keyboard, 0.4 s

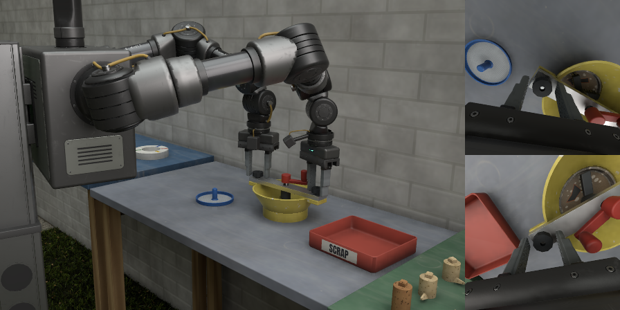R 224 407 1268, 0 100 0, -44 0 90, 46. L 75 407 1422, 0 100 0, 88 0 -47, 46. Base. Camera 508, 0 24 97, 100 0 0

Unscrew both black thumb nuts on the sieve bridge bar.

R> w1 x26 L> x26
